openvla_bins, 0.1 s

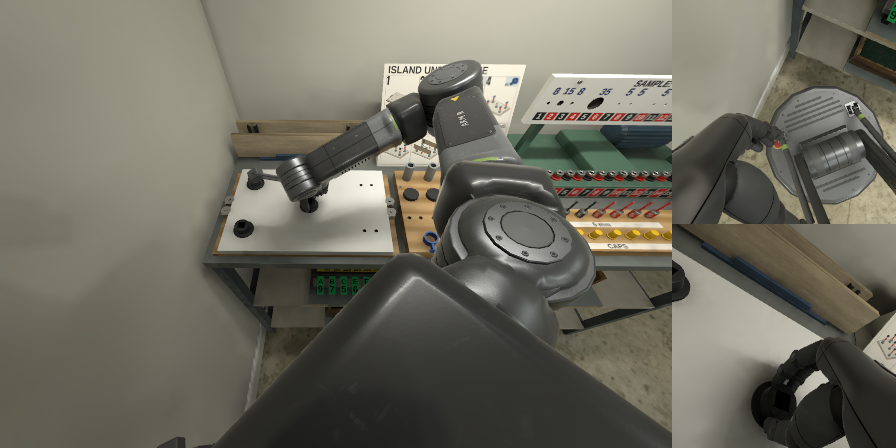R -77 -64 714, -4 57 82, 17 -81 56, 30, tips 15 23 124, 25 69 126, 6 69 125, -10 43 56, -22 42 51. L -183 448 448, 68 55 49, 57 4 -82, 96, tips 15 12 123, 21 -106 124, 4 -106 125, -13 -107 122, -28 -104 102. Base. Head -46 54. Camera 1416, 1 -58 -82

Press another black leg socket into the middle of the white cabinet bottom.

128 127 127 128 128 128 84 128 128 128 128 128 128 128 128 128 128 128 128 128 128 128 128 128 128 128 128 128 255 128 128 128 128 128 128 128 128 128 128 128 128 128 128 128 128 128 128 128 128
